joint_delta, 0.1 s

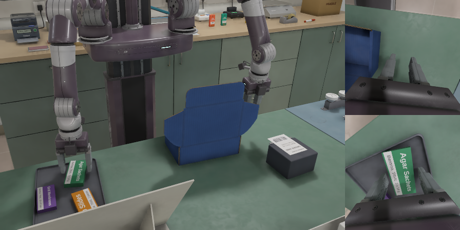R joints 26 62 25 81 0 12 -8, 417 -359 33, 1 0 -100, 30 96 0, 74. L joints 16 43 33 79 -6 34 -16, 429 308 136, -16 1 -99, 8 100 0, 34. Torso joints 821. Base. Camera 1343 -424 689, -81 36 -46, 40 92 1

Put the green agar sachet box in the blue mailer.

R500524500481501493499500 B500500500
